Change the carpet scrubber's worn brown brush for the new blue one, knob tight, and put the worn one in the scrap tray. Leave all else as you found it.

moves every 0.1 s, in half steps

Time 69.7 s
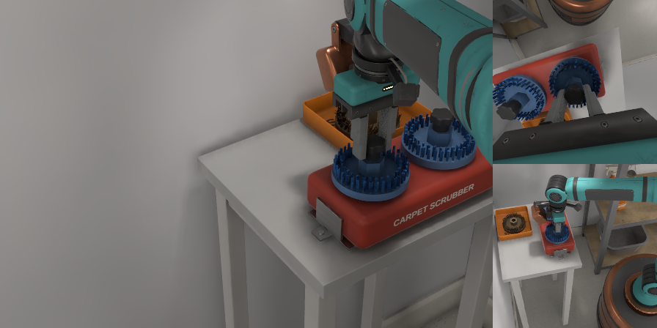C537 R542660468500600500407500463033

R501498494499638502500
R500498494499638502500
R501498494500640502500
R499498494500640502500
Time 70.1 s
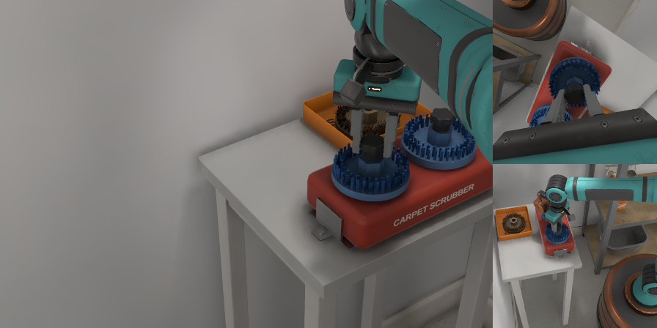C537 R542660468500600500405500530033

R500498494501640502500
R499498494501640502500
R498498494501638502500
R499498494500638500500
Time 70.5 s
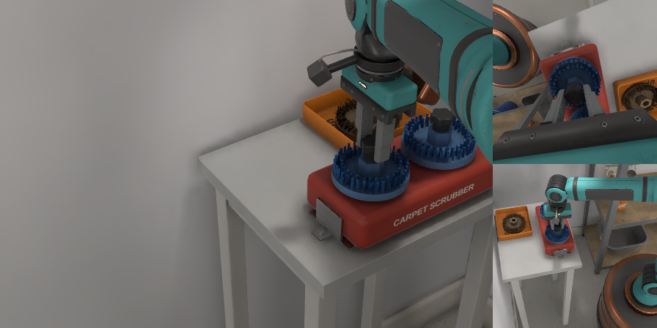C537 R542660468500600500455500589033

R498498495500638500500
R497498495500640500500
R498498496500640502500
R498498496500640502500
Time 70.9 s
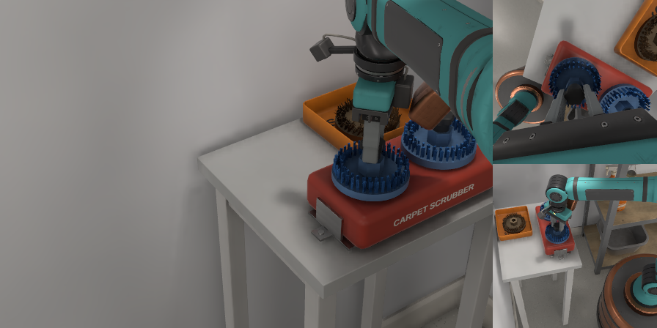C537 R542660468500600500531500595033

R499498496500638500500
R498498497500638500500
R497498497500616500500
R500498497500574500500
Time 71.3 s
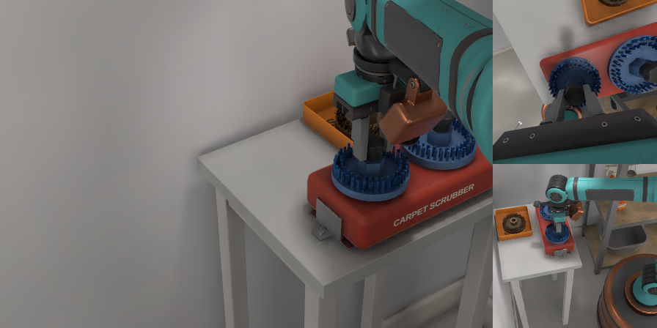C537 R542660468500600500591500541033

R499498497
hold
hold
hold
R499498497500478500510
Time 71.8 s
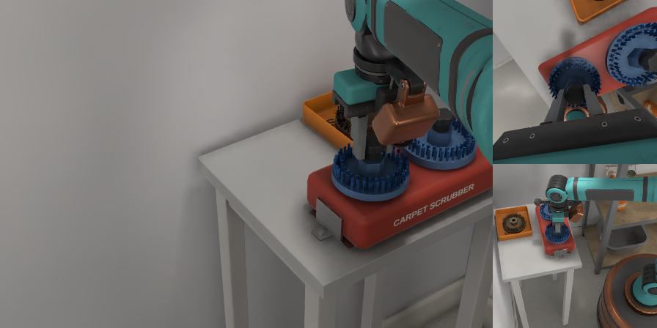C537 R542660468500600500594500533033

R499498497500450500500
R499498497502414501500
R501498498502386501500
R501496498500370500500
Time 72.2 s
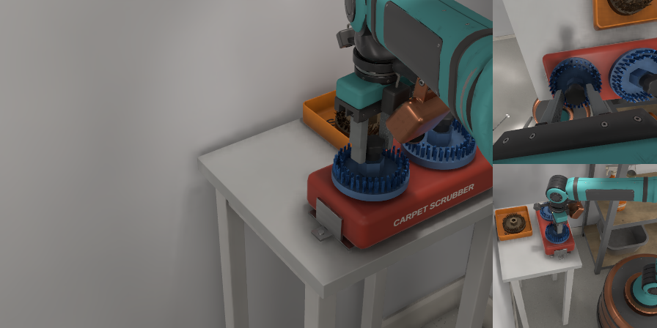C537 R542660468500600500574500567043

R500496497500362500500
R499498498502360499500
R499498498502360499500
R501498498502360499500
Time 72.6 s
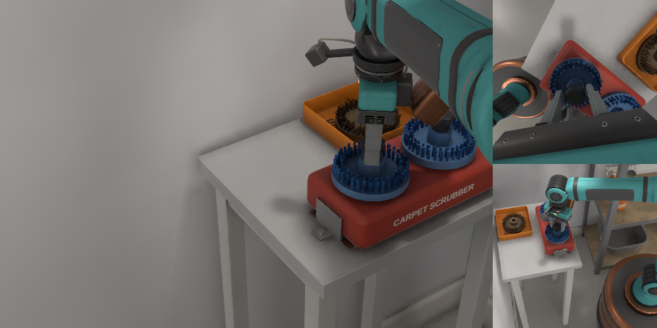C537 R542660468500600500505500600043

R500498498500360500500
R500498498500360500500
R501498498500360500500
R499498497502360501500
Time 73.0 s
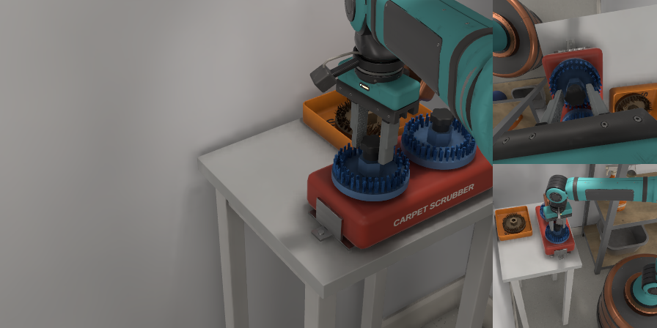C537 R542660468500600500432500574043

R500498497501360501500
R500498497503360500500
R501496497502360499500
R501496498502360500500
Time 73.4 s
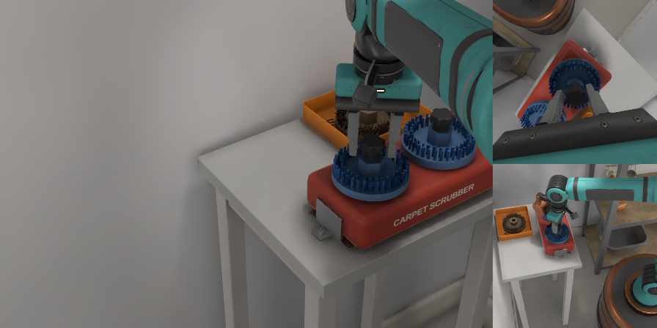C537 R542660468500600500400500503043

R500498498500360500500
R500498498500360500500
R501498498500360500500
R499498497500360500500
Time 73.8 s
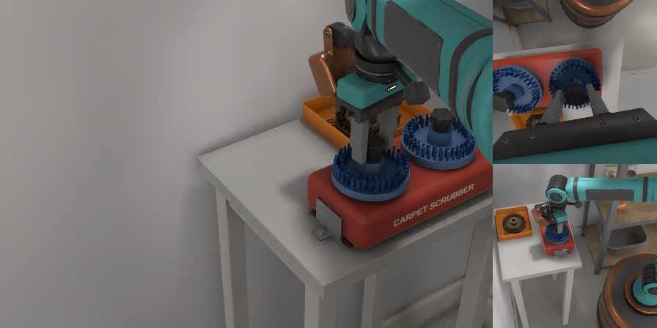C537 R542660468500600500428500430043

R500498497500360500500
R499498498500360500500
R499498498500360500500
R500498498500360500500
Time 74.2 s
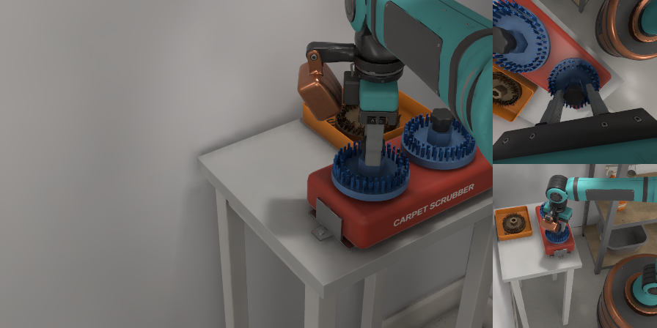C537 R542660468500600500499500400043

R500498498500358500500
R500498498500358500500
R501498498500360500500
R501498498500360500500
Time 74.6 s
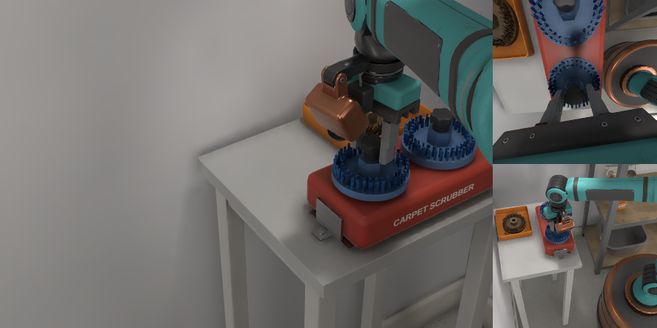C537 R542660468500600500572500430043

R501496499500368500500
R499496498500404500500
hold
R500498498500480500500
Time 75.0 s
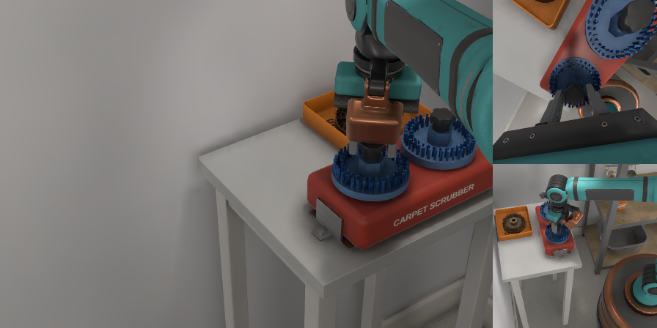C537 R542660468500600500599500483043

hold
hold
hold
hold
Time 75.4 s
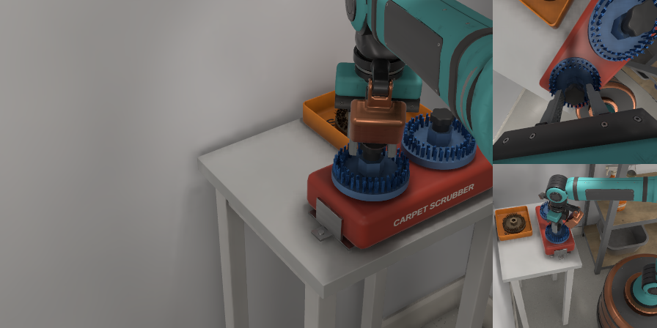C537 R542660468500600500599500486043

R500498498500524500481
R500498498500550500500
R500498498500588500500
R500498498500614500500
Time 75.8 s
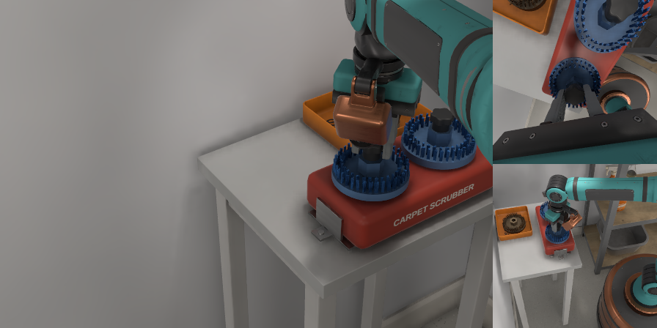C537 R542660468500600500593500464033

R501498497500632500500
R501498497500638500500
R500498497500640500500
R501498496500640500500
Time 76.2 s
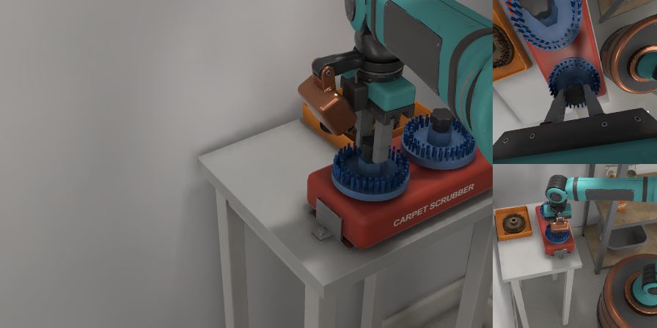C537 R542660468500600500543500410033

R502498496500640500500
R501498496500640500500
R502498496500640500500
R501498496500640500500
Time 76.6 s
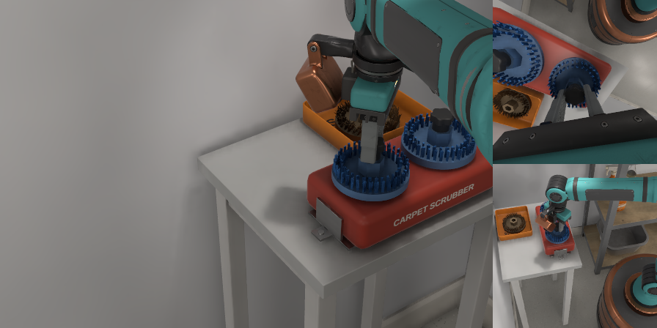C537 R542660468500600500456500410033

R500498496500640500500
R501498494500640500500
R500498494499640501500
R501498496499642502500
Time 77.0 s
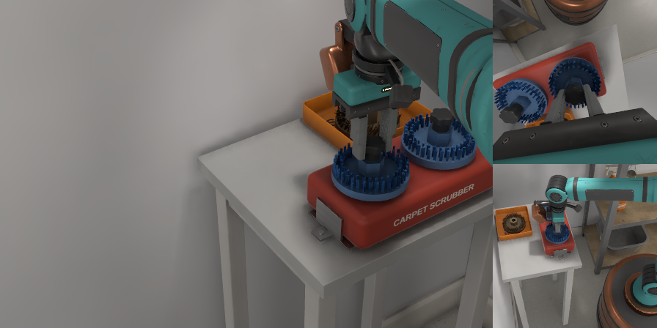C537 R542660468500600500405500469033

R501498494499642502500
R499498494500640502500
R500498494500640502500
R499498494500640502500
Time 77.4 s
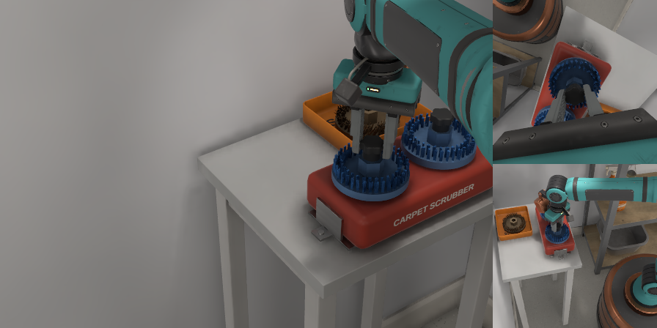C537 R542660468500600500407500537033

R500498494501640502500
R498498494501640502500
R499498496500640503500
R499498494501640503500
